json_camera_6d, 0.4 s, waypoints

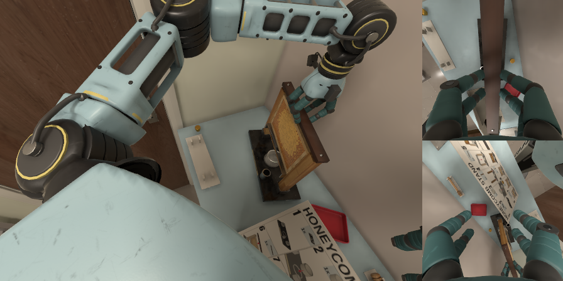R 265 143 179, 0 55 83, -97 -21 14, 68, tips 18 -42 131, 19 42 131, -19 42 131, -19 -43 131. L 257 -74 469, 0 56 83, 100 -3 2, 21, tips 19 18 130, 19 -19 131, -19 -19 131, -19 19 130. Base. Camera 1519, 0 -55 -84
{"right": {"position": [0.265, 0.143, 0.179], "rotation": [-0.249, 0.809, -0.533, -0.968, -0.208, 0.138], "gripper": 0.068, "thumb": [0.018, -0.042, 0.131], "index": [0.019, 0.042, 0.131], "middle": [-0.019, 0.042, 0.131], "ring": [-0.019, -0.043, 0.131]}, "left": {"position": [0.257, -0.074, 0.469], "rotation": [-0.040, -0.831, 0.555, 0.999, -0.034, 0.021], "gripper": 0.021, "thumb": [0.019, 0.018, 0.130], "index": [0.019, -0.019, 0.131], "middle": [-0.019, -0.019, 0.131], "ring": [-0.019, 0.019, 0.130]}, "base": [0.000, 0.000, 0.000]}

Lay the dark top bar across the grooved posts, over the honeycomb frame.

{"right": {"position": [0.264, 0.143, 0.179], "rotation": [-0.249, 0.809, -0.533, -0.968, -0.207, 0.139], "gripper": 0.069, "thumb": [0.019, -0.042, 0.131], "index": [0.019, 0.042, 0.131], "middle": [-0.019, 0.043, 0.131], "ring": [-0.019, -0.042, 0.131]}, "left": {"position": [0.257, -0.070, 0.474], "rotation": [-0.040, -0.831, 0.555, 0.999, -0.034, 0.021], "gripper": 0.006, "thumb": [0.019, 0.002, 0.124], "index": [0.019, 0.009, 0.115], "middle": [-0.019, 0.009, 0.116], "ring": [-0.019, -0.008, 0.116]}, "base": [0.000, 0.000, 0.000]}
